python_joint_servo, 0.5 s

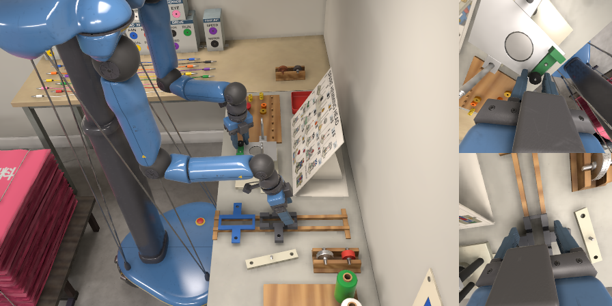R joints 3 -3 98 1 -75 -3, 492 -233 76, 34 0 -94, 0 -100 0, 74. L joints -34 -8 114 0 -106 -27, 331 48 124, 0 0 -100, -87 -49 0, 32. Torso joints 755. Base. Camera 453 -1087 1175, -10 71 -69, 99 6 -9
right.servo_j([0.051, -0.055, 1.714, 0.019, -1.313, -0.056])
right.gripper.move(0.074)
left.servo_j([-0.590, -0.135, 1.988, -0.001, -1.857, -0.471])
left.gripper.move(0.032)
torso.move(0.755)
base.move(0.000, 0.000, 0.000)

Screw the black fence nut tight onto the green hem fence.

left.servo_j([-0.587, -0.135, 1.987, 0.002, -1.856, 0.647])
